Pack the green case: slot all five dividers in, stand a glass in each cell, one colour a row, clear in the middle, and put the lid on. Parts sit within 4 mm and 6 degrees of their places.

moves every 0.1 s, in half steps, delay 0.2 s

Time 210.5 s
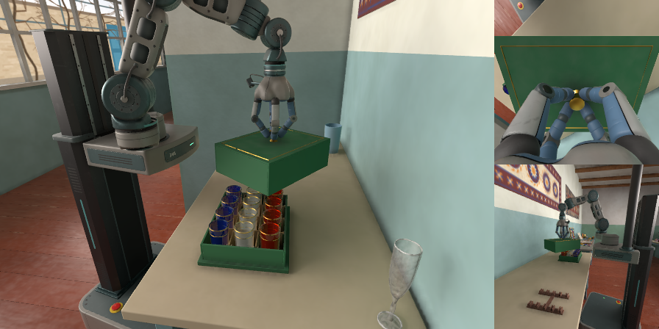C523 R518556443500600500600500501020t500481657i520500657m500520657r481500657e451465434

R471504442498468501500
R470506440500468500500e471504479
R468506440500468500500
R465508443500468500500
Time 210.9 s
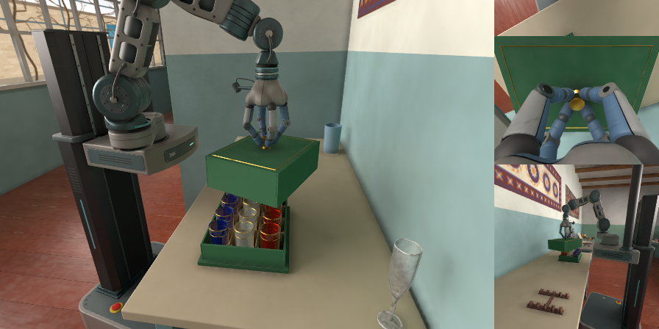C523 R512557431500600500597500524020t500481657i520500657m500520657r481500657e446464430

R468510447500470500500
R471512450500472500500
R473512456498476501500
R478516467498480501500
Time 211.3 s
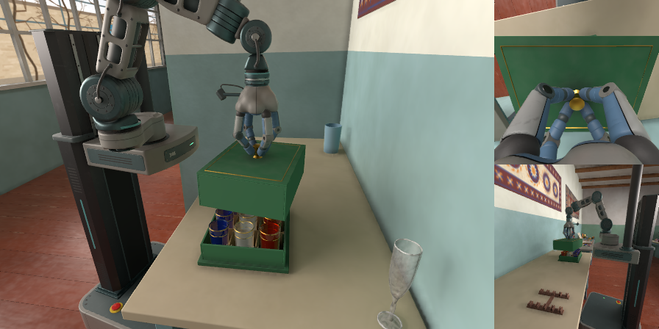C523 R505559419500600500589500546020t500481657i520500657m500520657r481500657e440464426

R485520477500488500500
R492518488500494500500
hold
R500500500
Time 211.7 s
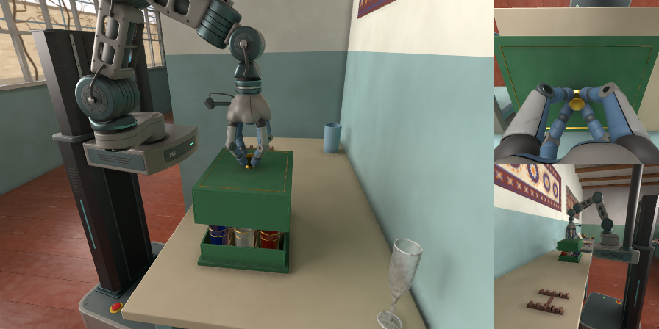C523 R501563411500600500581500558020t500481657i520500657m500520657r481500657e438464424

R500498500500500500500
hold
hold
hold
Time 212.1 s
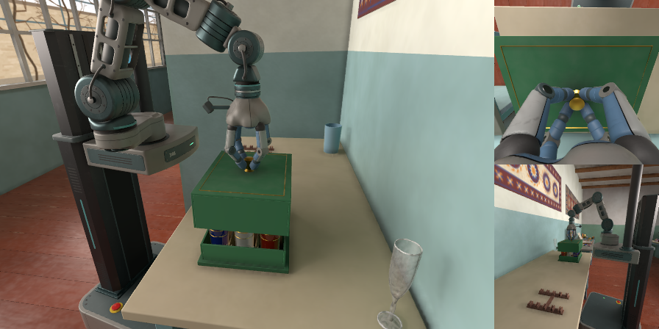C523 R500564411500600500581500559020t500481657i520500657m500520657r481500657e438465423

R498516501
R498536501501498498500
R498546501
R500542500
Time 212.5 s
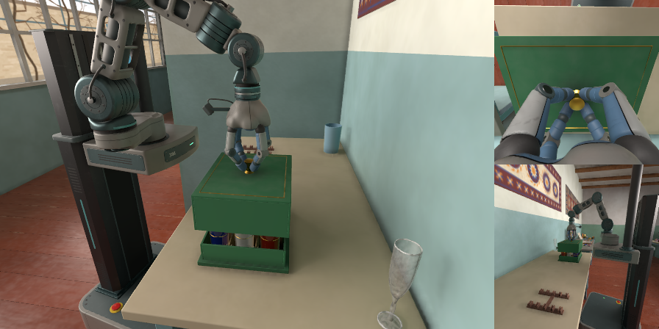C523 R500567411500600500581500559020t500481657i520500657m500520657r481500657e439465423

R500532500
R500522500
R498516501
R500516500
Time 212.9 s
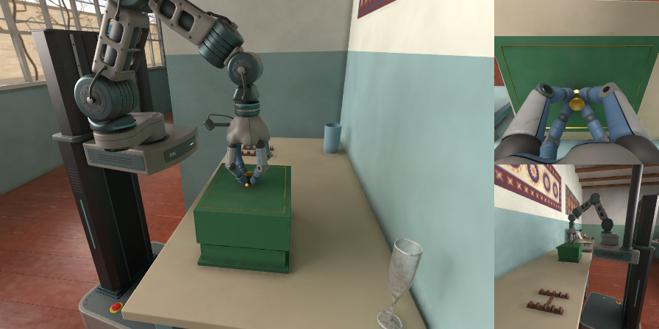C523 R500575411501600501580499560020t500481657i520500657m500520657r481500657e443467422

R501522502
R500528500
R500532500
R498534501
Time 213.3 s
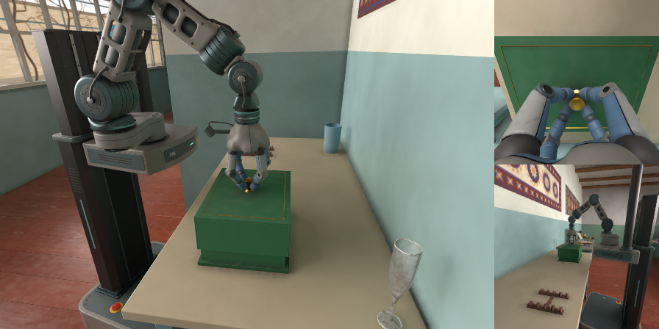C523 R500580411501600501580499560020t500481657i520500657m500520657r481500657e445468422

R498526501
R500518500
R500510500
R500508500
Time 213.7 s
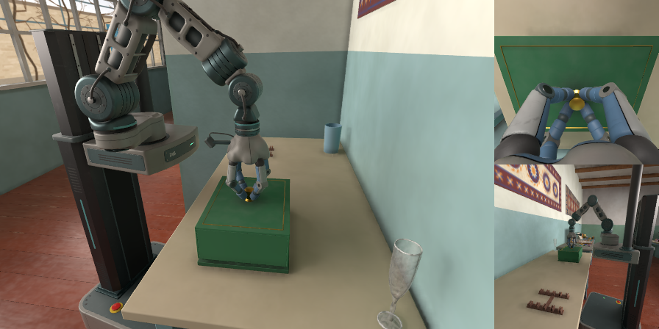C523 R500586411501600501580499560020t500481657i520500657m500520657r481500657e449471421

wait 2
R500502500t500514493i476500487m500476486r525500486
Rt500505498i492500496m500491496r509500496
Rt500499500i501500500m500501500r499500500
Rt500497500i503500500m500503500r497500500
Rt500495500i505500500m500505500r495500500
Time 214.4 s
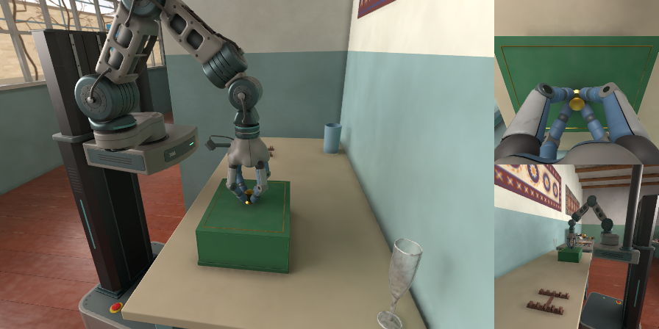C523 R500588411501600501580499560022t500480657i521500657m500521657r480500658e450471421

Rt500490500i510500500m500510500r489500500
Ri508500500
Rt500495500i505500500m500505500r494500499
hold
hold
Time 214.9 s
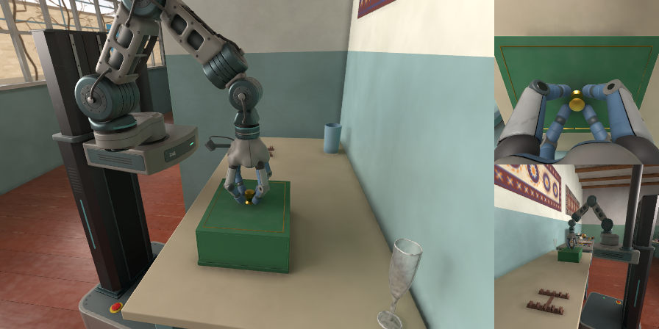C523 R500588411501600501580499560039t500471657i529500657m500529657r471500658e450472421

R500496500
R500480500
R498460501
R495436504e455480509
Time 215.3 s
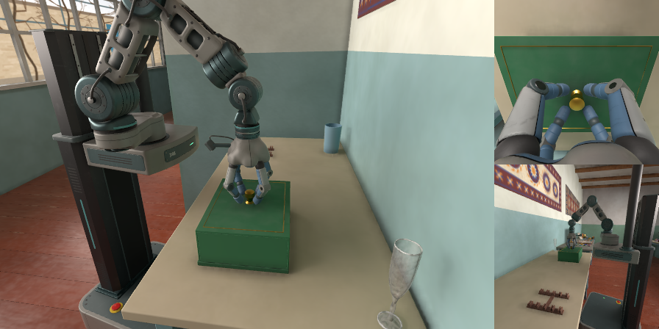C523 R500587411501600501580499560042t500470657i531500657m500531657r469500657e450471421

R490420507
R478418517
R465432524
R455456532
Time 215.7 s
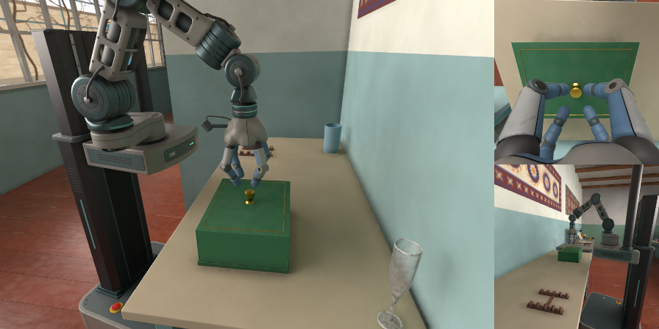C523 R499573412502600500580498560042t500470657i531500657m500531657r469500657e442467423

R449480533
R455494532
R467500524
R481500514
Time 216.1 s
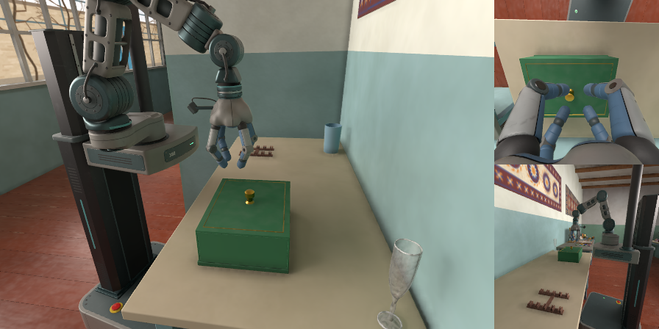C523 R489565418502600500580499560042t500470657i531500657m500531657r469500657e429462426

hold
hold
hold
hold
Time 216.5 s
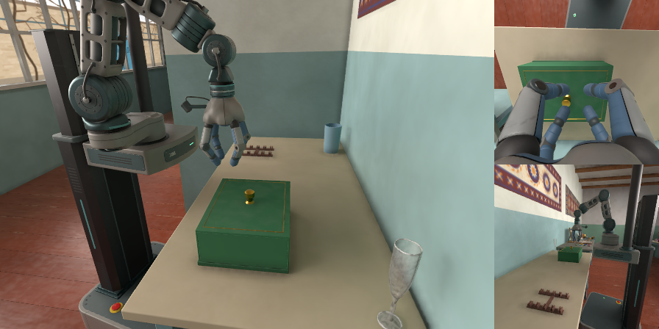C523 R486565421501600500580499560042t500470657i531500657m500531657r469500657e425461427

hold
hold
hold
hold
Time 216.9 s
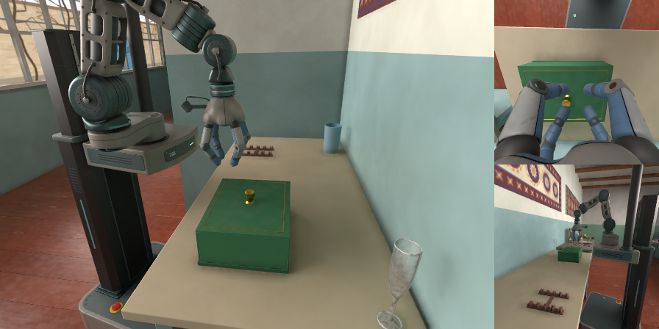C523 R486565421501600501580499560042t500470657i531500657m500531657r469500657e425461427

hold
hold
hold
hold
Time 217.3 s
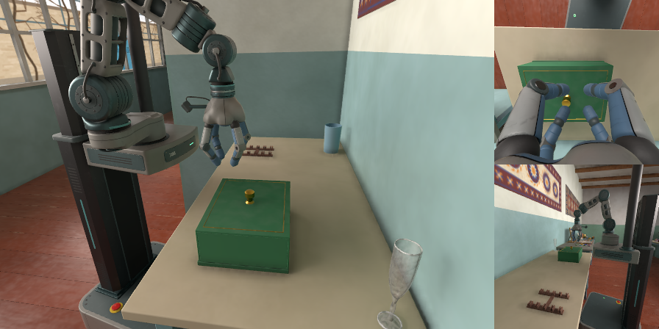C523 R486565421501600501580499560042t500470657i531500657m500531657r469500657e425461427

done
